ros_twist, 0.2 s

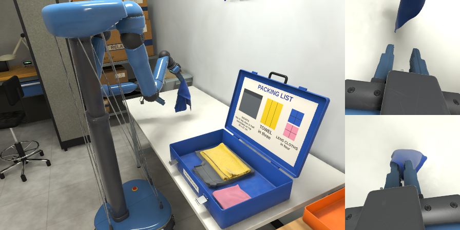R 528 16 338, 55 -2 -83, -11 -99 -5, 11. L 410 107 163, 66 -34 -67, -46 -89 0, 30. Base. Camera -447 -1327 850, 49 76 -43, 82 -57 -7

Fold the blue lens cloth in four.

right_twist: {linear: {x: 0.001, y: -0.001, z: -0.019}, angular: {x: 0.00, y: 0.00, z: 0.00}}
right_gripper: {position: 0.006}
left_twist: {linear: {x: 0.002, y: 0.008, z: -0.003}, angular: {x: 0.07, y: 0.06, z: -0.06}}
left_gripper: {position: 0.030}
cmd_vel: {linear: {x: 0.000, y: 0.000}, angular: {z: 0.00}}
